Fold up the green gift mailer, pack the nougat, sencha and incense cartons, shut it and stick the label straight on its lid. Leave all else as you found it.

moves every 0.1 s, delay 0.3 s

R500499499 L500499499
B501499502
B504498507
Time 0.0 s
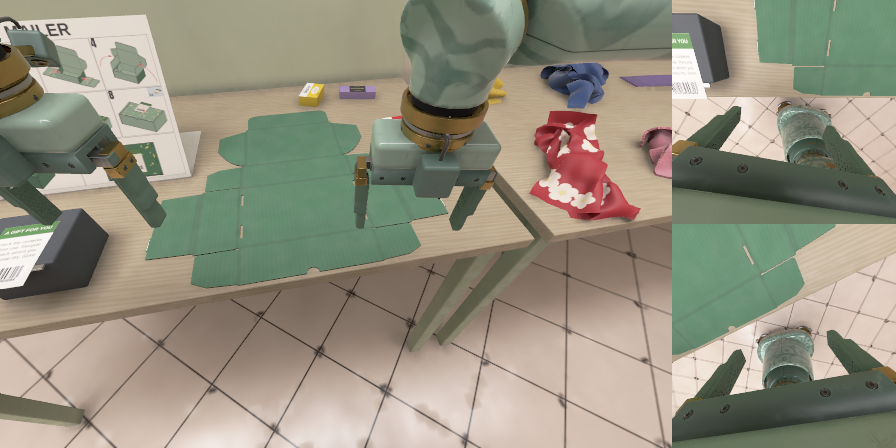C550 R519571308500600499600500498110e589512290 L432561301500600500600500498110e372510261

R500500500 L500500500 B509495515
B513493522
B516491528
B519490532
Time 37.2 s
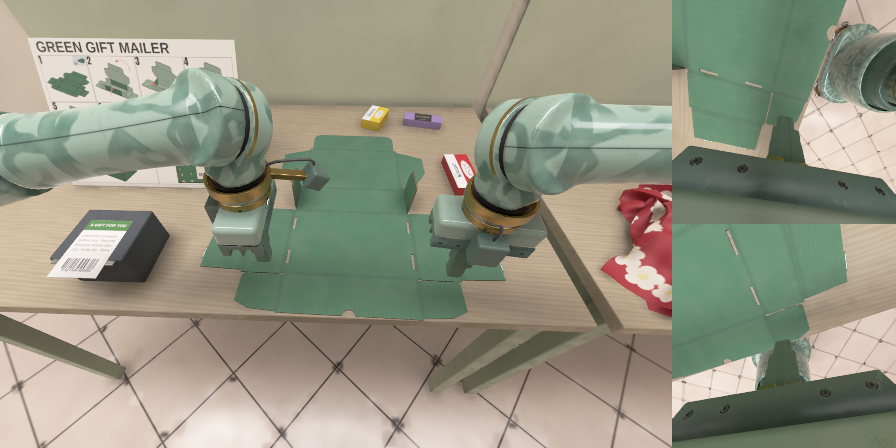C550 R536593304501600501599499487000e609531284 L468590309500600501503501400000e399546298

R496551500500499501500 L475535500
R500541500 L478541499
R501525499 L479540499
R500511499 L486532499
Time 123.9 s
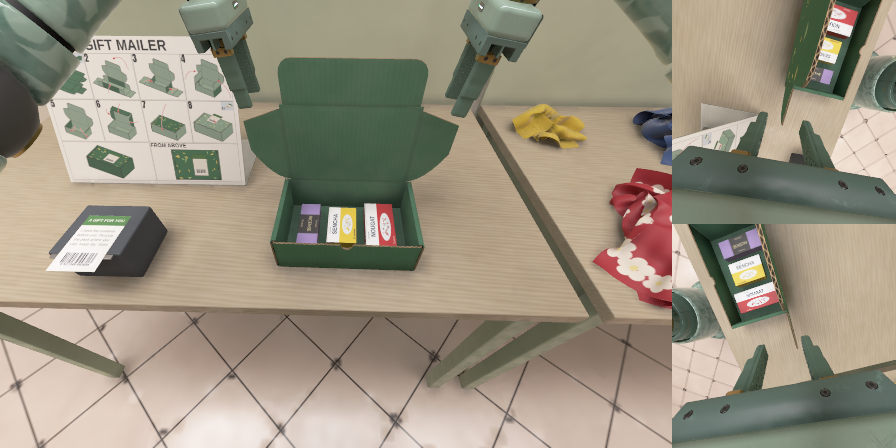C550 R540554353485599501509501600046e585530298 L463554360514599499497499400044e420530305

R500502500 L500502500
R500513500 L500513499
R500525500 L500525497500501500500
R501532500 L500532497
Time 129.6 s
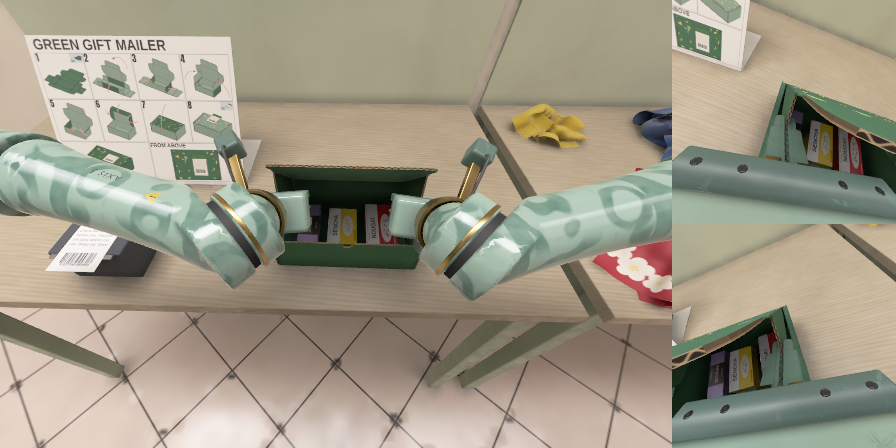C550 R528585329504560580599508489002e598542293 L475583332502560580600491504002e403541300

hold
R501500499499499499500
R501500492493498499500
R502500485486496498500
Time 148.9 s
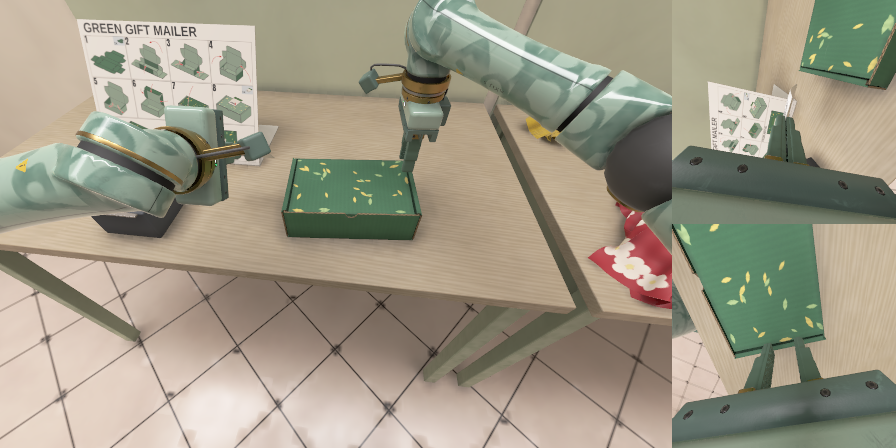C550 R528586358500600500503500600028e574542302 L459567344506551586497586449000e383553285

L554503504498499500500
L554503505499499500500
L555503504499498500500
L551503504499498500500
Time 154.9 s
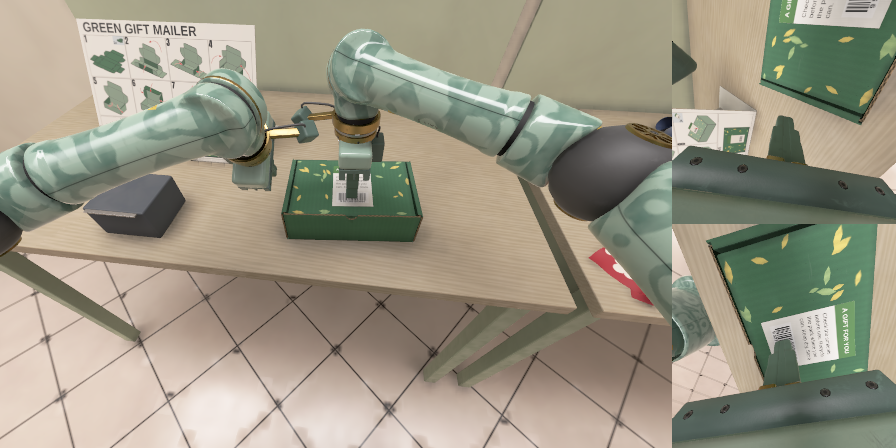C550 R502593345499600500502500600000e562547303 L466586355501582557498558418000e400556296

hold
hold
R499499500 L499500500
hold
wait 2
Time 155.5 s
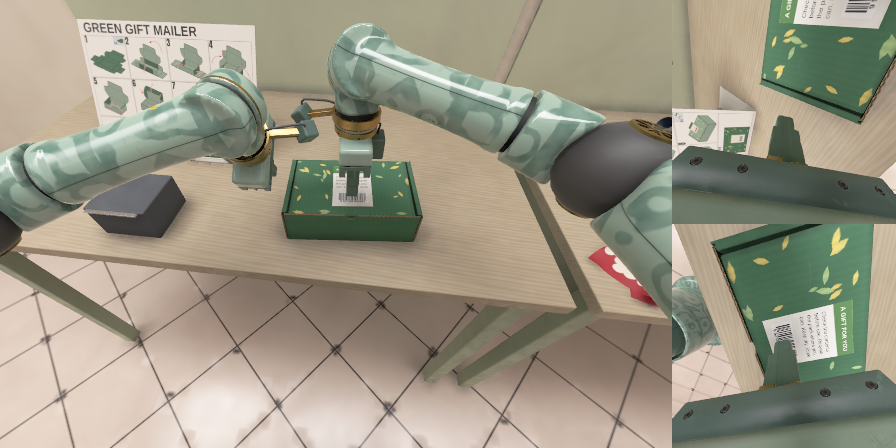C550 R503592345500600500502500600000e562546304 L466586355501582558498558418000e400556296

R518495509 L507502499
R535491518 L513504499500499500500
R546491519 L517505499
R547496513 L517504498
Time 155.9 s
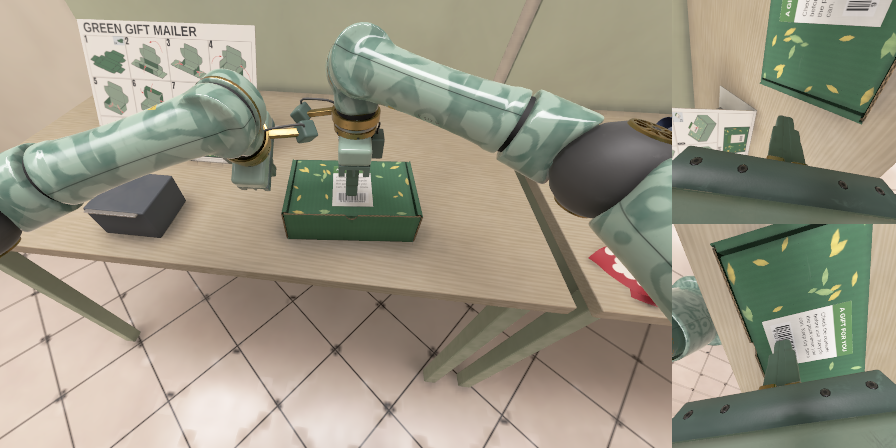C550 R502592345500600500502500600000e562546304 L466586355501582558498558418000e400556296

R548501506 L516504498
R546507501 L515505498
R530513499 L510509499
R511516499 L503513499
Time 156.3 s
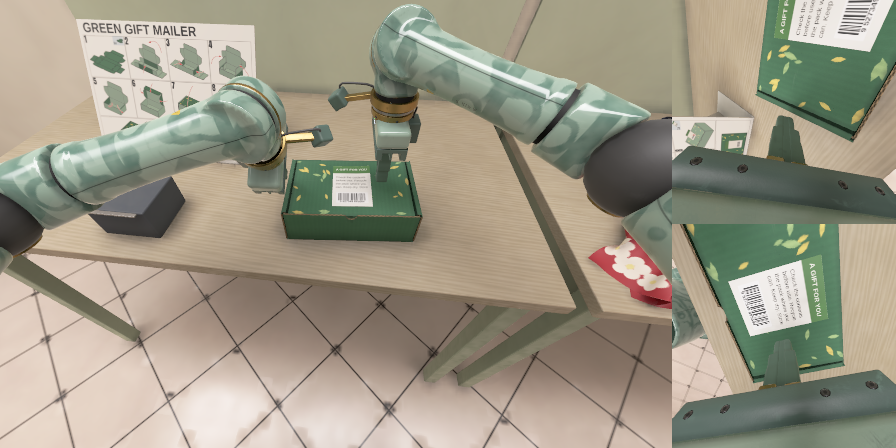C550 R519590352499600500502500600000e572545302 L472588355501582557499557418000e405557299

R500513499499500499500 L499512499
R499508499 L499508499
R500508499 L499508500
R499509499 L499509500
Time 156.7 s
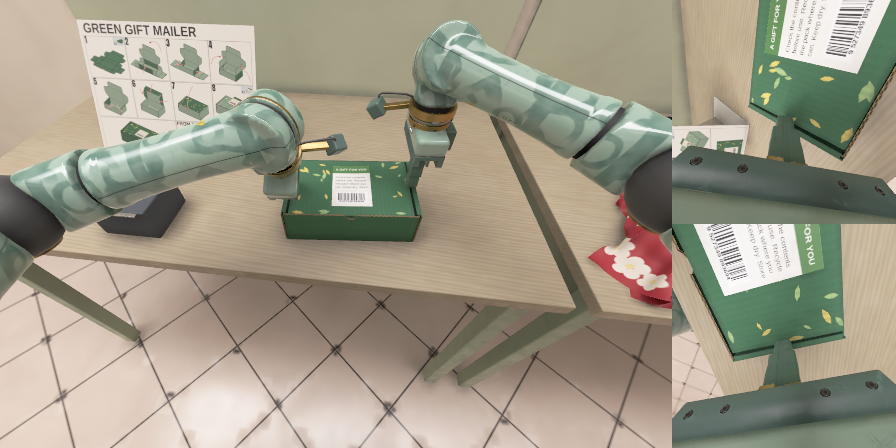C549 R531594353499600501502500600000e581548300 L476591355501582557499557418000e408559300

R499511499 L499510500
R500512499 L499511500
R500513499
R500514499 L500512500
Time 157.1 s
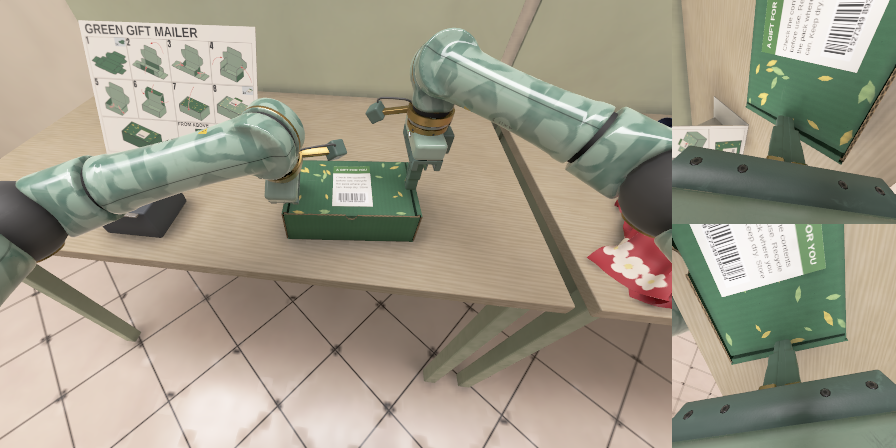C549 R532595353500600501502499600000e581549300 L476593355501581559499559419000e408560300

hold
R500512499 L498510500
R500501499 L498500500
R501487499499500500540 L497487500497500500540
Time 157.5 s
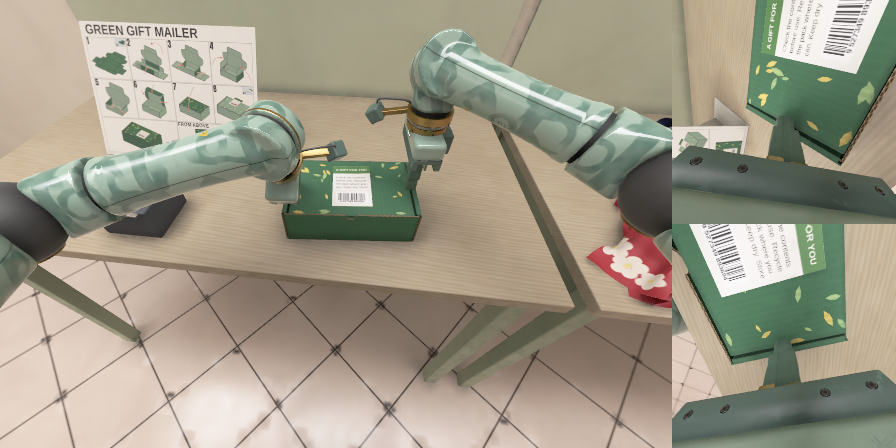C549 R531596354500600501502499600000e581549301 L476593356501581559499559420000e408561300

R505471497 L492473498
R511460493500500500540 L486464494500500500540
R519464488500500500540 L480467490500500500540
R524472486 L475474488499500500540
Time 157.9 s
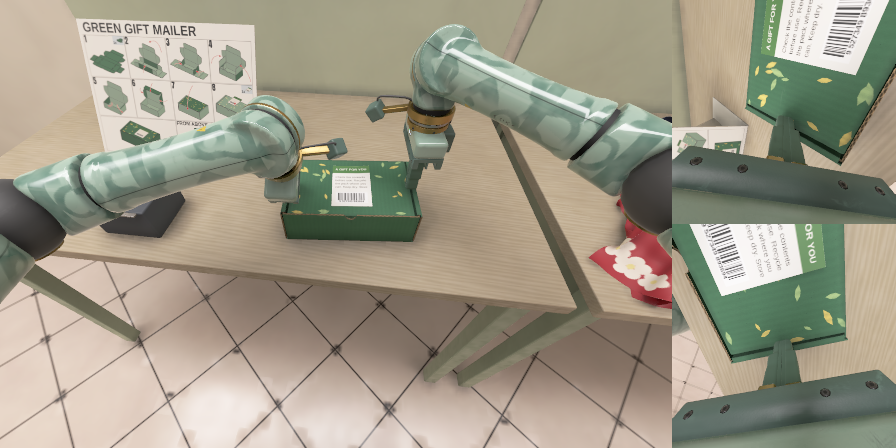C550 R532594352500600500502500600012e581547299 L476591354501582558498558418000e408559299

R527476484 L472478486
R527478483 L473480485
R517485489 L482488490
R507494496 L493496496
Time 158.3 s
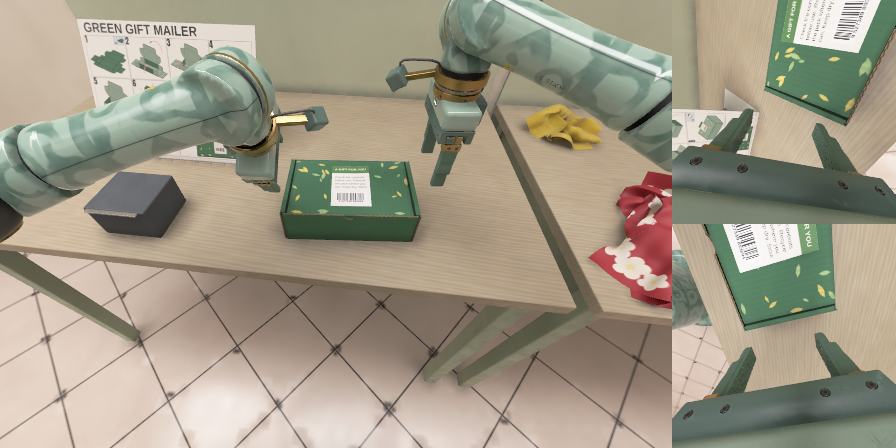C550 R539580349500600501502499600080e589539297 L468579351502582558498558418080e401551298

hold
hold
R500500499
hold
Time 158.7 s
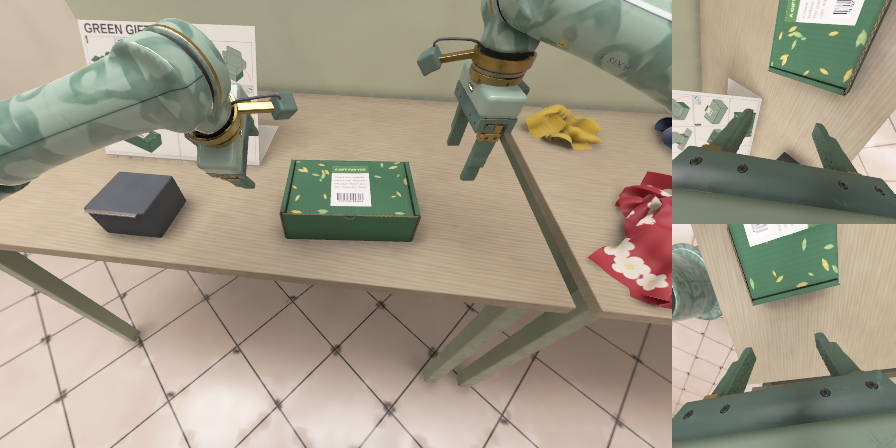C549 R546573345500600501502499600080e596535294 L461573347502582558498558418080e394548294

L500500500
hold
hold
hold
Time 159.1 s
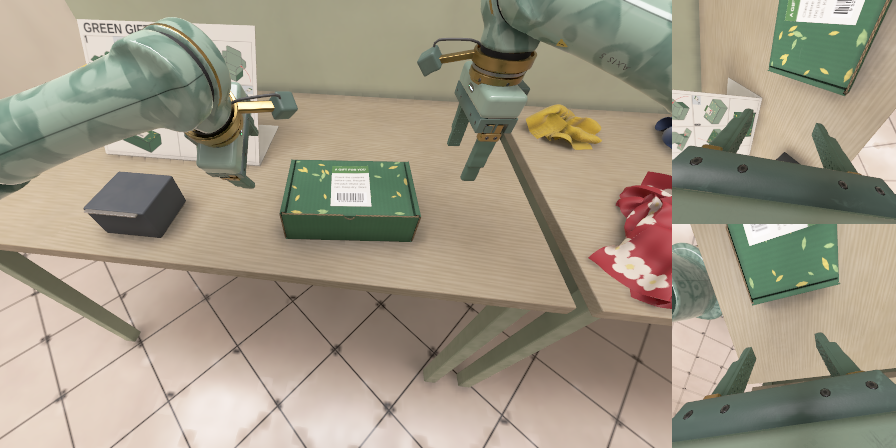C549 R546574345500600500502500600080e596535294 L461573347501582557498557418080e394548294

hold
hold
hold
hold
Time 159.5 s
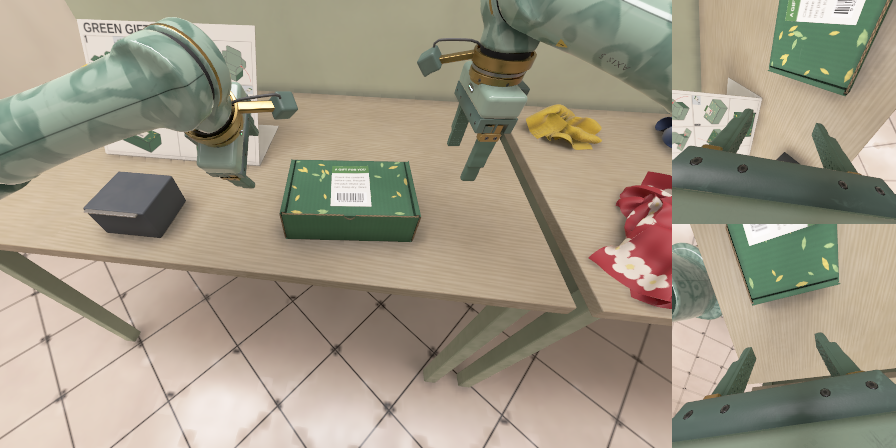C550 R546574345500600500502500600080e596535294 L461573347501582557498557418080e394548294

hold
hold
hold
hold
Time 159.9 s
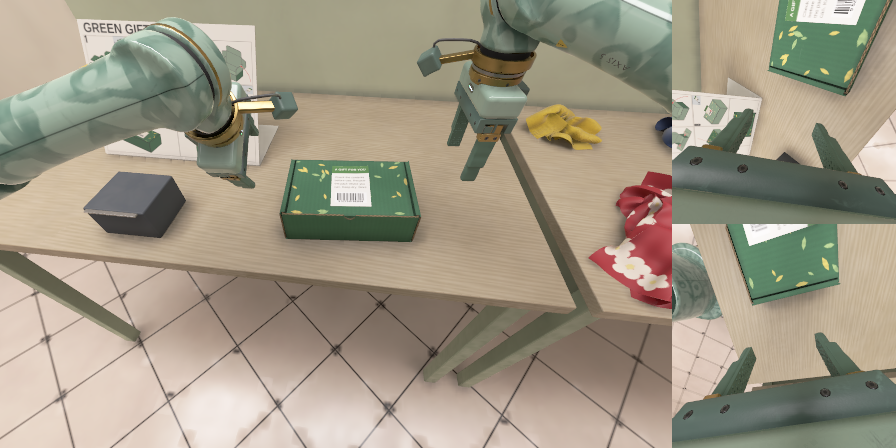C550 R546574345500600500502500600080e596535294 L461573347501582557498557418080e394548294

done
